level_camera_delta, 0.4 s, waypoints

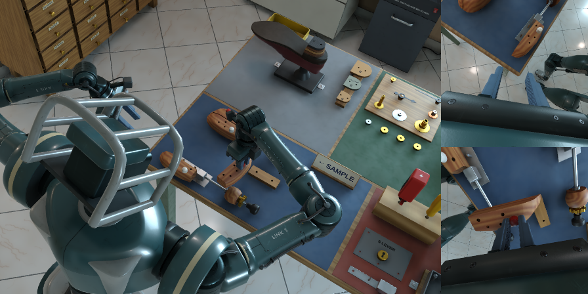R 156 1190 764, 2 100 1, 71 -2 71, 15. L -172 1163 872, 56 82 -10, -18 0 -98, 42. Base. Camera 1308, 6 82 56, 100 -8 0

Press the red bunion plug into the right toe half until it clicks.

R450500530499435499485 L500500500500500500500 B499500500
